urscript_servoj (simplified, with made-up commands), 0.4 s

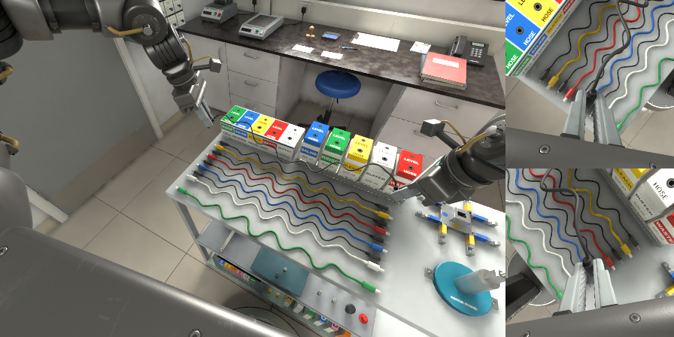R joints 119 39 -119 127 -54 3 -59, 474 -197 204, 18 25 -95, 82 -58 0, 11. L joints 115 46 -119 97 -59 23 -110, 563 305 205, 8 -30 -95, -96 -26 0, 11. Torso joints 745. Base. Camera 121 24 615, 60 20 -78, 32 -95 0
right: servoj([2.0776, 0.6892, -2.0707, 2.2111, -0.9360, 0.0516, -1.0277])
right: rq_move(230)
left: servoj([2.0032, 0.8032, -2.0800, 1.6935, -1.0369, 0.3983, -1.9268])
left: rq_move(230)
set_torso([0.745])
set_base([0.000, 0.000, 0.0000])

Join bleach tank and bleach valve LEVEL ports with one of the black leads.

right: servoj([2.0087, 0.7803, -2.0169, 1.9880, -0.7645, -0.1115, -1.0259])
right: rq_move(255)
left: servoj([1.8655, 0.7574, -1.9247, 1.3921, -0.7952, 0.4261, -1.7398])
left: rq_move(254)
set_base([0.000, 0.000, -0.0003])
